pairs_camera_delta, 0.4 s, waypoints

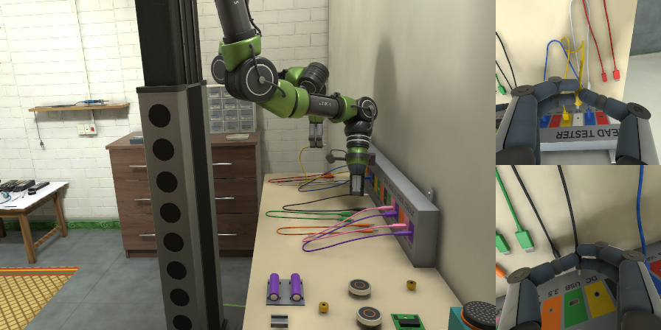R 307 89 1084, 10 90 42, 27 -43 86, 0, tips 0 -8 126, 12 7 130, -12 9 130. L 229 -56 1256, 5 97 24, 31 -25 92, 0, tips 0 9 125, 12 -7 129, -12 -9 130. Base. Camera 1225, -5 -96 -27

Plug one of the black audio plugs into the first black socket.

R: position x=-30 y=-49 z=-31 rotation rx=+4.8 ry=+0.6 rz=-3.0 thumb thumb_x=+0 thumb_y=+17 thumb_z=-12 index index_x=+0 index_y=-15 index_z=-10 middle middle_x=+0 middle_y=-17 middle_z=-12 | L: position x=+18 y=+12 z=-31 rotation rx=-3.9 ry=-0.1 rz=+1.1 thumb thumb_x=+0 thumb_y=-17 thumb_z=-12 index index_x=+0 index_y=+15 index_z=-10 middle middle_x=+0 middle_y=+18 middle_z=-12 | base forward=+0 left=+0 turn_left=+0.0
